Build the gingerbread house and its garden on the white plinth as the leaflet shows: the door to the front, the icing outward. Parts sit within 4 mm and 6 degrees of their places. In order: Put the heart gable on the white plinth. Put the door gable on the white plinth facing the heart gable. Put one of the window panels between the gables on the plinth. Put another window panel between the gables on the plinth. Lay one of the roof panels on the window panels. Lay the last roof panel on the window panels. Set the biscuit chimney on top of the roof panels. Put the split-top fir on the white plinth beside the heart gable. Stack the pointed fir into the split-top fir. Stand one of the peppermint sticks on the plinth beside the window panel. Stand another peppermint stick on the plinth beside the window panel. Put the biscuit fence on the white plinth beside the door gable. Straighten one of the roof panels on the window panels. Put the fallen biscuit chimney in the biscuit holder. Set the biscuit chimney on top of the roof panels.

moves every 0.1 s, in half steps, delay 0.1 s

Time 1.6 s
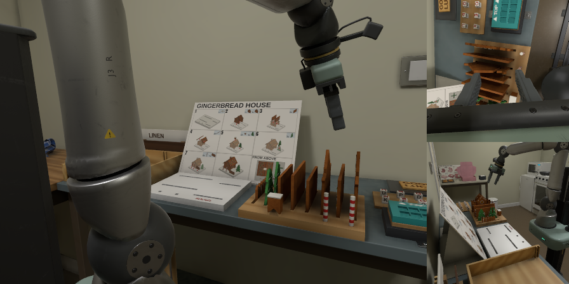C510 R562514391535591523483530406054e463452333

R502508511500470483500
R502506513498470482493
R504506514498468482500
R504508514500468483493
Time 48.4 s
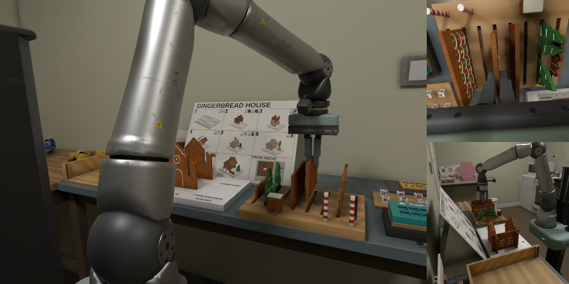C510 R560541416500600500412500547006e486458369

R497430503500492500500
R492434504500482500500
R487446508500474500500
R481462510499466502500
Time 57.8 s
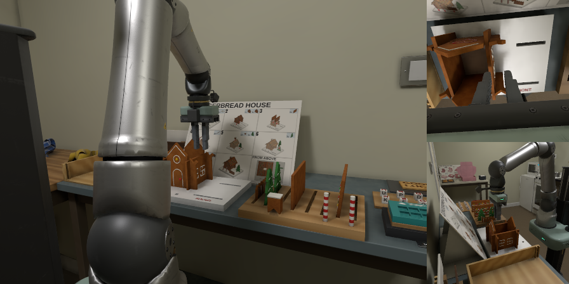C510 R492538456500600499589500455020e474457371

R585490452494502504500
R588494448492502504500
R588498448492500504500
R590502449492500504500
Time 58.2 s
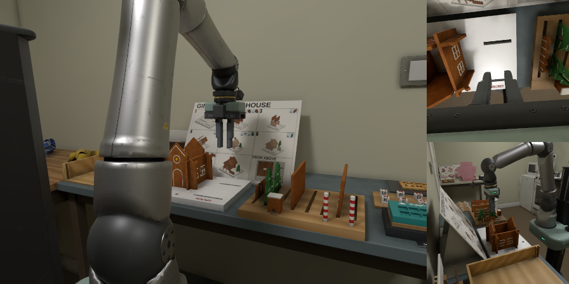C510 R511537445496600494589501454020e479456368

R591502447492500504500
R591504447492500504500
R590506449492502504500
R590508449490502503500e526510518
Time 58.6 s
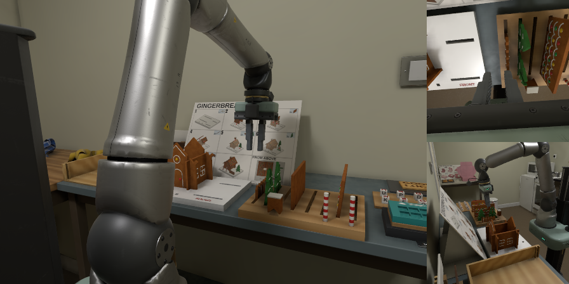C510 R532538433493599488588501453020e485458369

R588510448492500504500e527512520
R583512451493500502500
R568516458495500502500
R544518473496500501500
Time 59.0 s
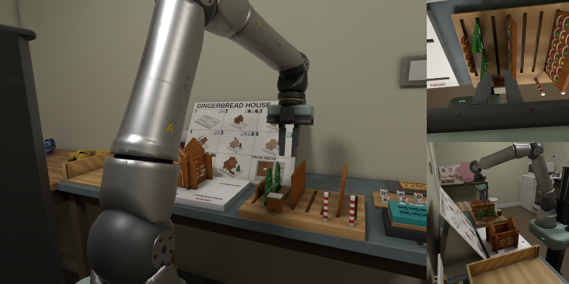C510 R550540422490598483588501453020e491460373

R524516485
R510506495500500500500
hold
hold
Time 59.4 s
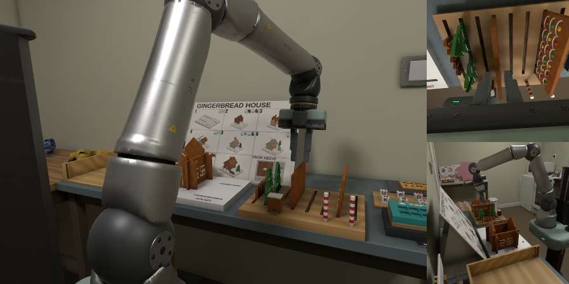C510 R553542420490598482588501453020e493461373

hold
hold
R499510497498500499500
R499522497
R499530497
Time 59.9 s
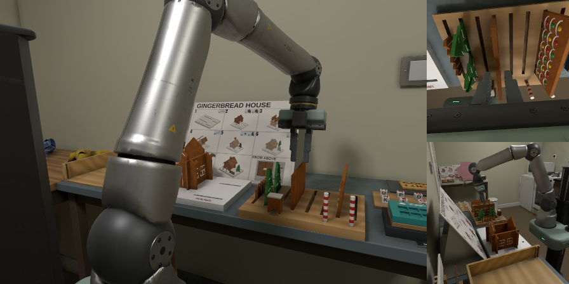C510 R553544420490598482588500453020e493461374

R497532497
R499528497
R499520497
R500510500
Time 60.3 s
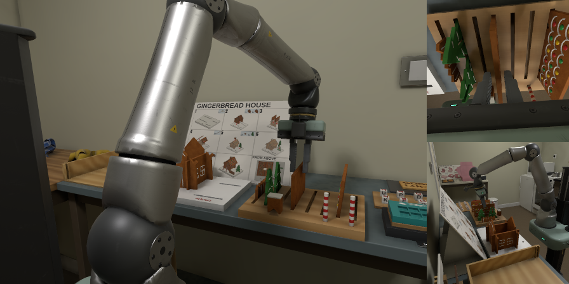C510 R552551420490598481588500453020e494462375

hold
R500500500
R498500499500500500493
R500500500
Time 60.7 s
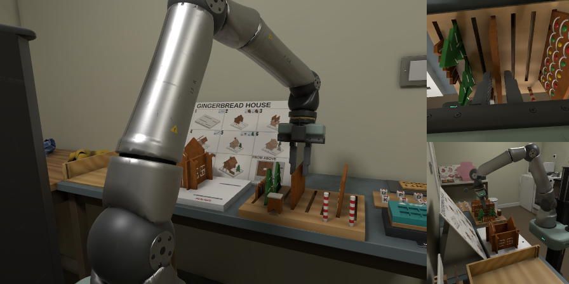C510 R552551420490598481588500453020e494462375

hold
R500500500500500500495
hold
R500500500500500500497
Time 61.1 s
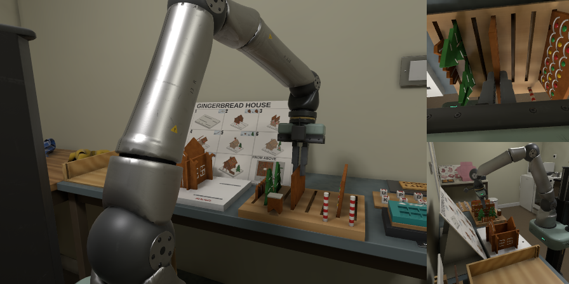C510 R552551420490598481588500453007e494462375

hold
hold
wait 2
R500486500
R500470500
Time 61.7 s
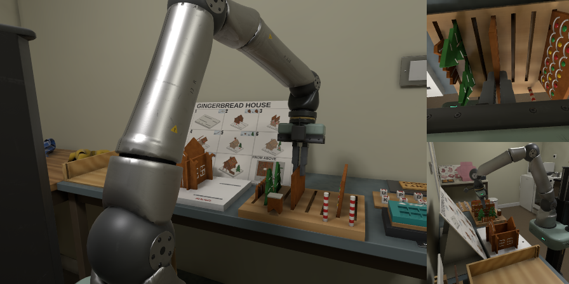C510 R552550420490598481588500453006e494462375

R500454500500498500500
R501442504497494501500
R498436512492484504500
R495436520490474505500
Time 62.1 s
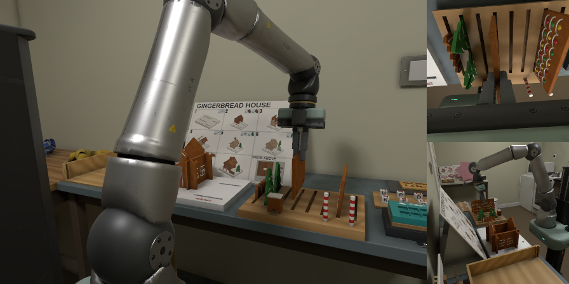C510 R552538421490597478591500459006e493461374

R494444523489468507500
R493456525487466506500
R494464528487466506500
R492470529487466508500
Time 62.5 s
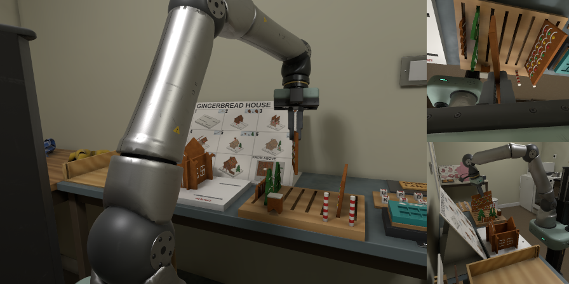C510 R550526427493594466599502487006e494464379

R490474528487466506500
R489476530487466506500
R487478530487466506500
R487482530487466506500
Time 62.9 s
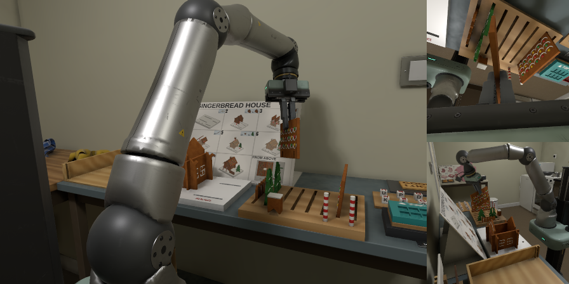C510 R548521433498590457599506510006e495468386

R486484529487466506500
R486484529487468508500
R484486528487468508500
R482490526487466506500
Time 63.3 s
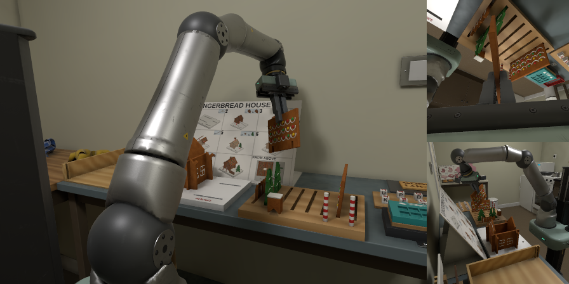C510 R545518440506586448593514534006e495472392

R481490525487466506500
R481492525487466506500
R479492524489466507500
R477492524489466507500
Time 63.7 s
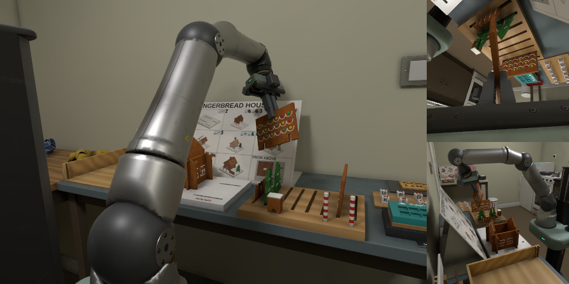C510 R540516445516581444580523556006e493474397

R477496522487466506500
R476498521487466506500
R474496519487466506500
R474496519487466506500
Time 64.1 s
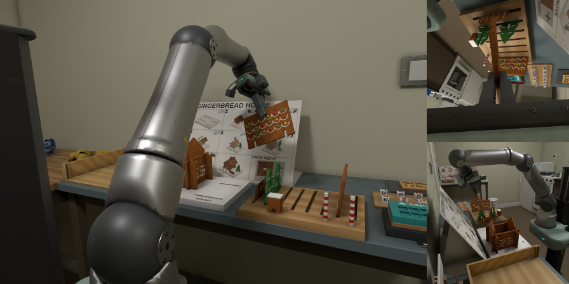C510 R535515450528576442561532572006e489475399

R472498518487468506500
R471500515487468506500
R471502515487466506500
R469502515487466506500
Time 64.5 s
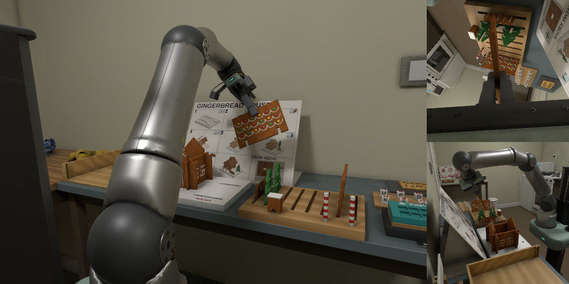C510 R529515454539572443539543581006e485474399

R468502512487466508500
R467502510488466509500
R467502510489466507500
R465504509487466506500
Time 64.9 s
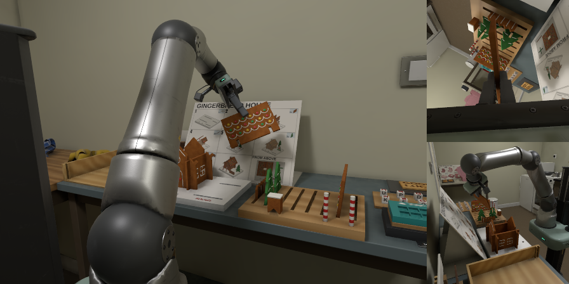C510 R521516456550570448514552584006e480472397

R463506508487466506500
R462506506487468506500
R462508506487468506500
R463510504489466507500
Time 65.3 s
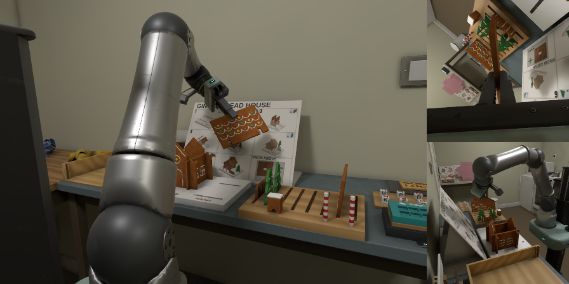C510 R513517458559567456490561579006e476469394

R461510503489466507500
R459510502487466508500
R459512502487466508500
R457512502487466506500
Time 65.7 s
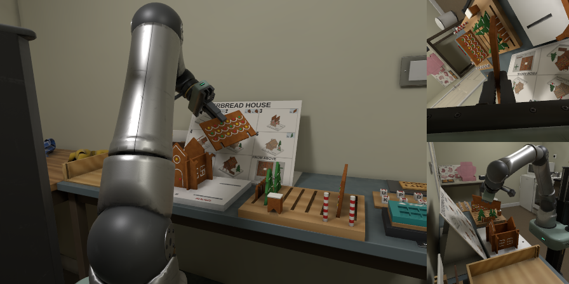C510 R504520458566567466467567567006e473466389

R458514500487466506500
R457518502489466507500
R457518502489468507500
R455522501487468506500
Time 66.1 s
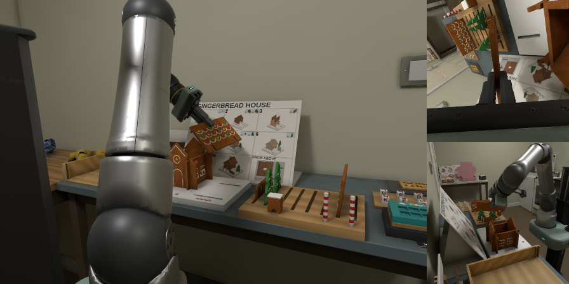C510 R493524458571568479446570546006e471463385

R454528505487468506500
R453532507489472507500
R462530510494484504500
R476522508
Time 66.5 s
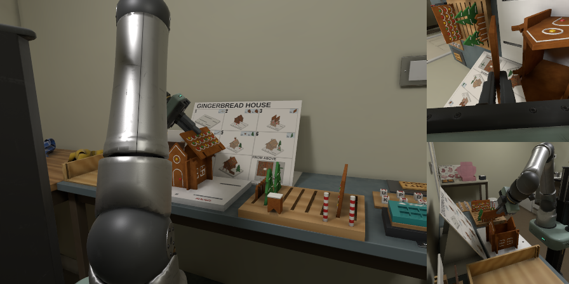C510 R485530460571569487437571532006e468463385

R487512506500498500500
hold
R500500500
hold
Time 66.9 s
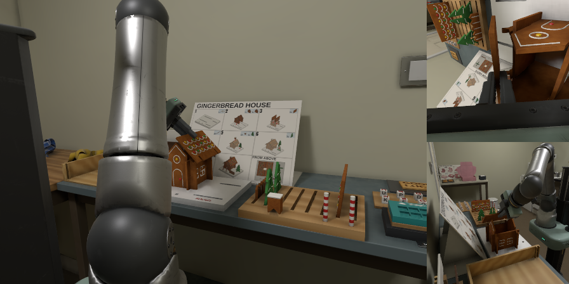C510 R483532460571569488437571532006e468464386

R500500500
R496504501
R491508501
R491508501
R492508504
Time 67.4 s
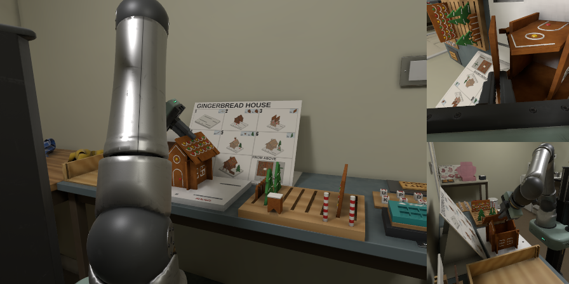C510 R482533461571569488437571532006e468464387

R492510506
R492510504
R495508502
R497508501
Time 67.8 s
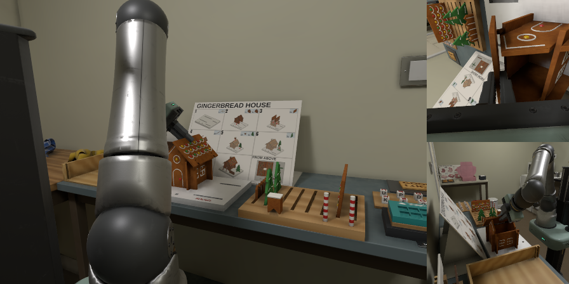C510 R480535461571569488437571532006e467465388

hold
R500502500
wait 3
R500500500500500500514
hold
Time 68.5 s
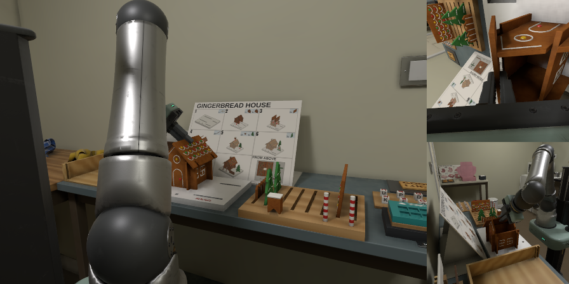C510 R480536462571569487437571532006e467466389

hold
hold
R498498499
R489488502
R477478505
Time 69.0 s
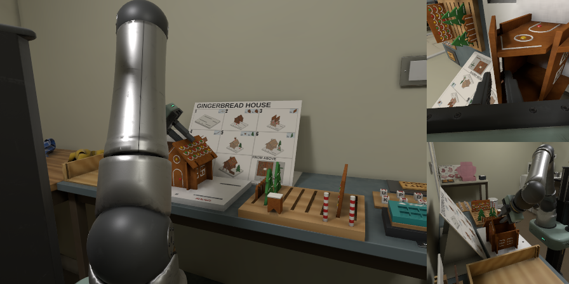C510 R480535462571569487437571532020e467466389

R466468505
R464464506502504501500
R477468500506514502500
R496476492509522503500
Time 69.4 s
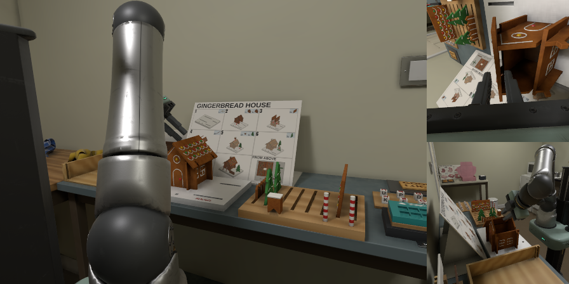C510 R472528463571570487437570534020e464466389

R508482488515528505500
R514486486517532506500
R519488483515532505500
R522490480515532505500
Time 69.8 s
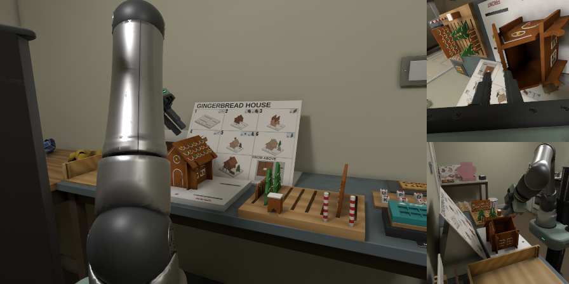C510 R474524460564574480445563555020e466465387

R524490479517532506500
R527492478517532506500
R530492476515532505500
R532494475515532505500
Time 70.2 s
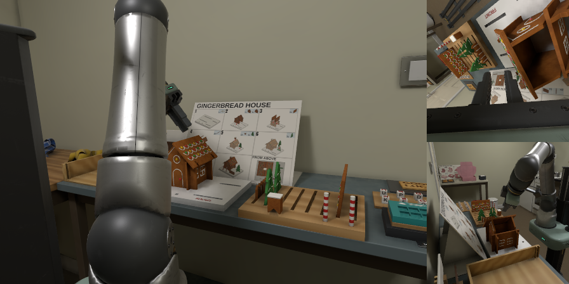C510 R480522455555580475458552574020e469462382

R533494473517534506500
R533494473517532506500
R535496472517532506500
R537496473515532505500
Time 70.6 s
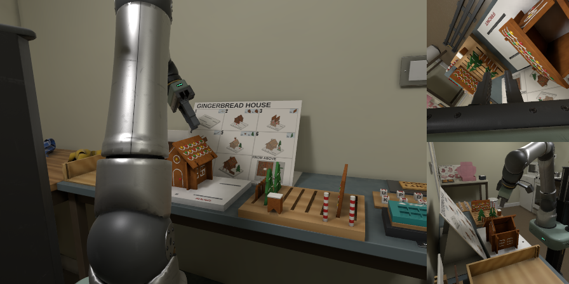C510 R488521449544586473477540589020e472459375

R538498471515532505500
R538498471517532506500
R538498471517532506500
R540500472515532505500
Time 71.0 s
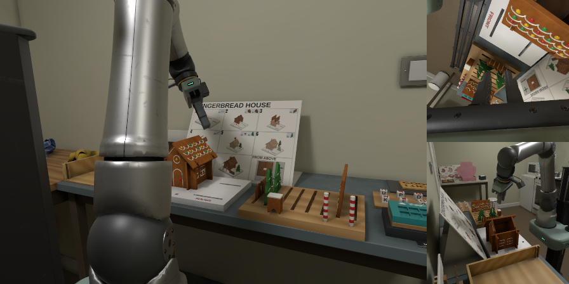C510 R497521442532591475502526597020e474456367

R540500470515532505500
R541500468517532506500
R541502468518532504500
R540504470515532505500
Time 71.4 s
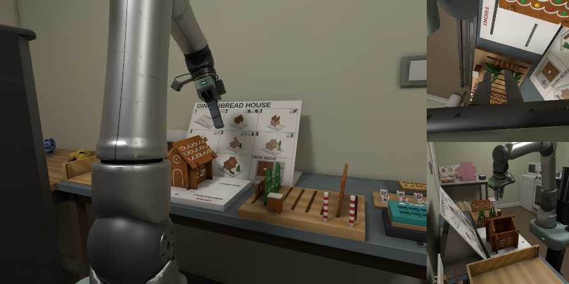C510 R505521436523595479523516596020e475454359

R541504468515532505500
R541504468517532506500
R541502468517532506500
R543504469515532505500
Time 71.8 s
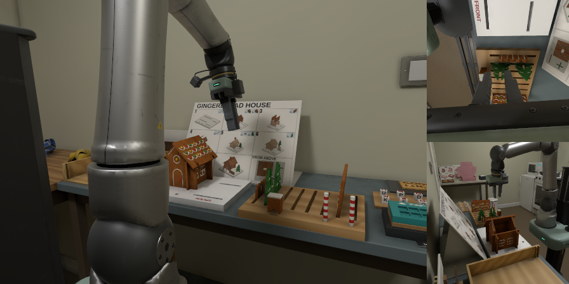C510 R515522429514598486546506589020e475453352

R544506467515532505500
R542508466517532506500
R541506468518532504500
R543508469518532504500
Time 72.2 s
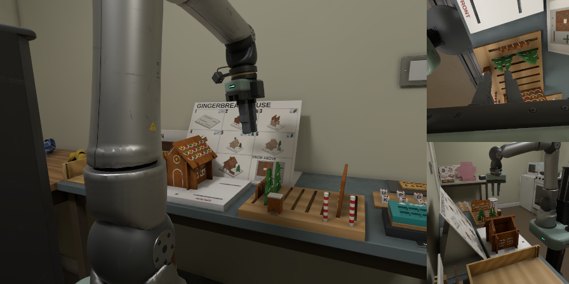C510 R525523421507600498569496572020e474452346

R542510466515532505500
R542508466515532505500
R541508468517532506500
R541510468517532506500
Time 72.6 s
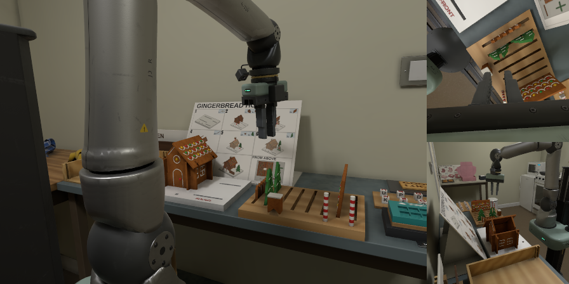C510 R534525414504600508583492555020e473452341

R541512468515532505500
R541512468515532505500
R541514468518532504500
R539514467518532504500
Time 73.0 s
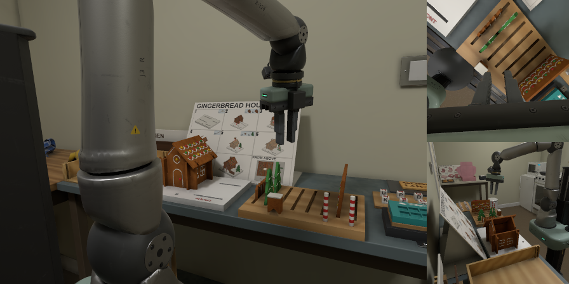C510 R543528407503598519595491531020e473452339

R537514467515532505500
R539514469515532505500
R538516471517532506500
R535516472517532506500
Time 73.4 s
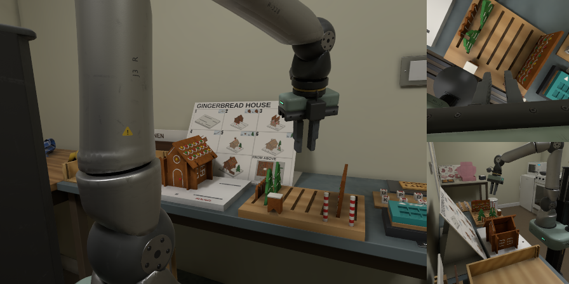C510 R552531400505595531600493505020e473452338

R535518474515532505500
R535518474516532503500
R532520475518532504500
R530518476517532506500
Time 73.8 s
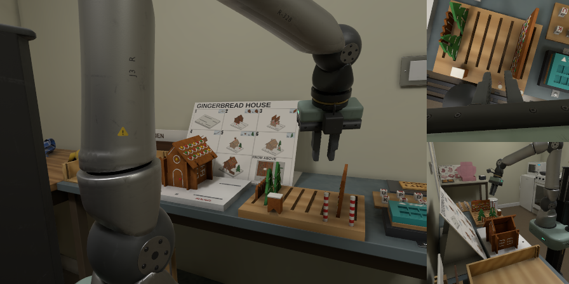C510 R560535394510591541598498480020e475452338

R526522481515532505500
R525524483515530505500
R519524490511524504500
R512522496508516503500
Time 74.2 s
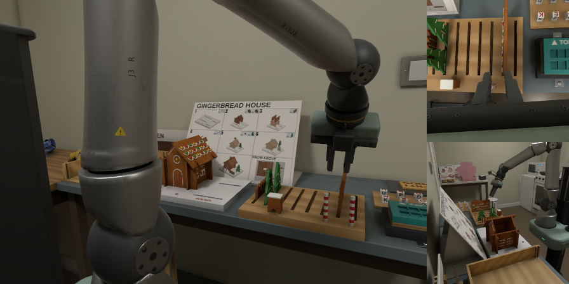C510 R565540390517586549590506458020e477452339

R504514499
hold
hold
R500500500
